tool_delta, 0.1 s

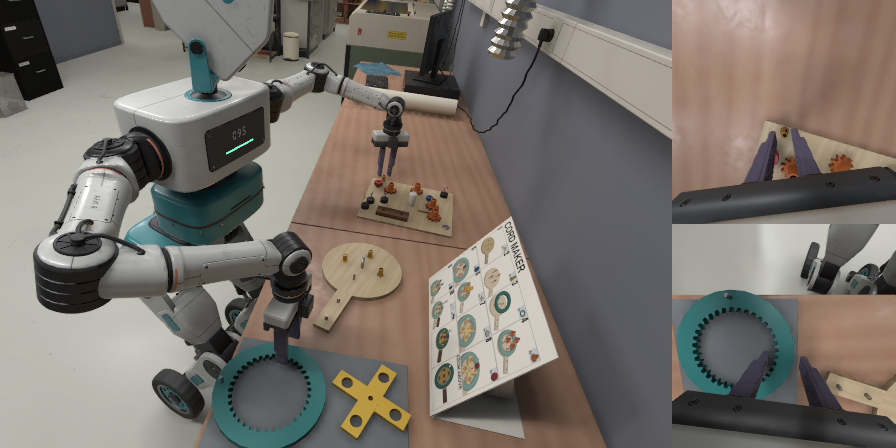R -48 686 493, -1 100 0, 29 0 96, 56. L 243 683 1303, 0 100 0, 99 0 17, 27. Base. Camera 730, 5 59 81, 100 -8 0

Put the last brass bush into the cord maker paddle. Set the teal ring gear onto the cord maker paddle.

R500500516500500500500 L499500514500500500500 B500500500
